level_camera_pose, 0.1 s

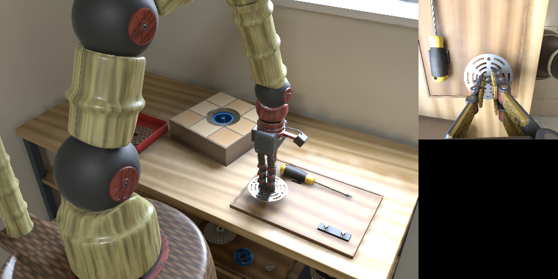R 133 782 911, 1 100 0, -51 1 -86, 12. Base. Camera 849, -2 57 82, 100 3 0
R533695478501600500449501414012 B500500500

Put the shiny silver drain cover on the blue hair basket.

R531685485501600500448500415007
